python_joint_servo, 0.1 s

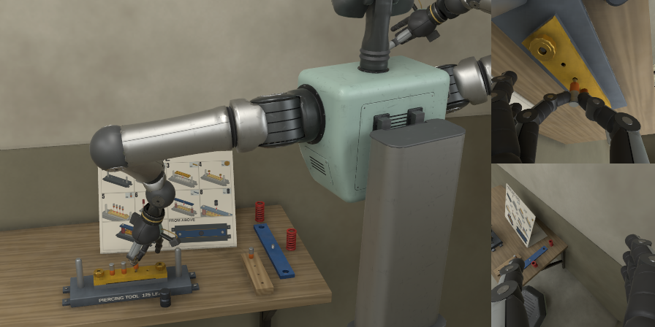R joints 56 131 -24 138 -34 31 -157, 411 -346 631, 71 33 -62, 51 -85 14, 126, tips 0 -75 145, 23 74 147, 0 74 147, -23 74 147. L joints 71 71 -108 109 -50 -37 69, 456 437 101, 29 22 -93, -62 78 0, 6, tips 0 14 143, 23 -78 145, 0 -10 146, -23 -78 145. Torso joints 905. Base. Camera -1102 933 1106, 81 -43 -41, -47 -88 1
right.servo_j([0.974, 2.293, -0.427, 2.409, -0.595, 0.533, -2.746])
right.gripper.move(0.126)
right.move_thumb(0.000, -0.075, 0.145)
right.move_index(0.023, 0.074, 0.147)
right.move_middle(0.000, 0.074, 0.147)
right.move_ring(-0.023, 0.074, 0.147)
left.servo_j([1.243, 1.234, -1.878, 1.899, -0.869, -0.643, 1.208])
left.gripper.move(0.006)
left.move_thumb(0.000, 0.014, 0.143)
left.move_index(0.023, -0.078, 0.145)
left.move_middle(0.000, -0.010, 0.146)
left.move_ring(-0.023, -0.078, 0.145)
torso.move(0.905)
base.move(0.000, 0.000, 0.000)

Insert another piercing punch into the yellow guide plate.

left.servo_j([1.233, 1.228, -1.881, 1.890, -0.853, -0.646, 1.200])
left.gripper.move(0.000)
left.move_thumb(0.000, -0.014, 0.127)
left.move_middle(0.000, 0.033, 0.113)
left.move_ring(-0.023, -0.078, 0.144)
